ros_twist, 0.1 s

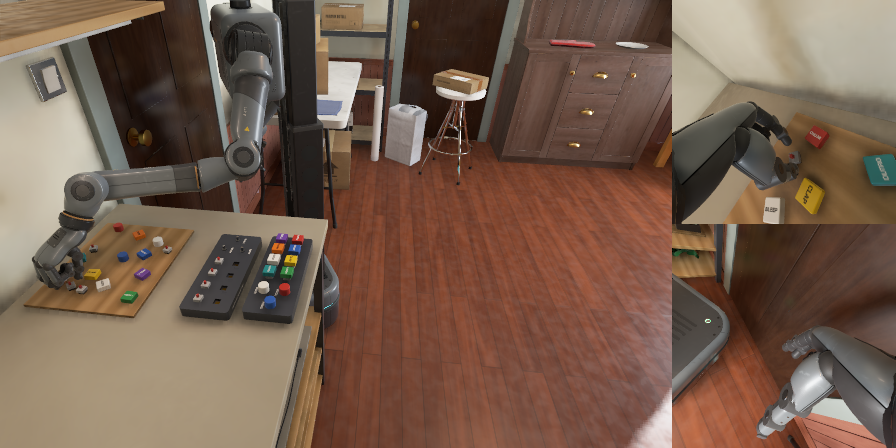R 28 -368 568, -25 1 -97, 97 0 -25, 96, tips 17 -13 122, 29 106 123, 6 107 125, -18 107 121. L 596 501 839, 1 0 -100, -82 -57 -1, 14, tips 17 -25 123, 25 -68 125, 6 -44 75, -13 -40 67. Base. Camera 271 1337 1468, -30 -76 -58, -93 36 1

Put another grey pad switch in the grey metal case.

right_twist: {linear: {x: 0.000, y: 0.000, z: 0.000}, angular: {x: 0.00, y: 0.00, z: 0.00}}
right_gripper: {position: 0.096}
right_thumb: {thumb_x: 0.000, thumb_y: 0.000, thumb_z: 0.000}
right_index: {index_x: 0.000, index_y: 0.000, index_z: 0.000}
right_middle: {middle_x: 0.000, middle_y: 0.000, middle_z: 0.000}
right_ring: {ring_x: 0.000, ring_y: 0.000, ring_z: 0.000}
left_twist: {linear: {x: 0.004, y: 0.001, z: -0.032}, angular: {x: 0.00, y: 0.00, z: 0.00}}
left_gripper: {position: 0.015}
left_thumb: {thumb_x: 0.000, thumb_y: 0.000, thumb_z: 0.000}
left_index: {index_x: 0.000, index_y: 0.000, index_z: 0.000}
left_middle: {middle_x: 0.000, middle_y: 0.000, middle_z: 0.000}
left_ring: {ring_x: 0.000, ring_y: 0.000, ring_z: 0.000}
cmd_vel: {linear: {x: 0.000, y: 0.000}, angular: {z: 0.00}}
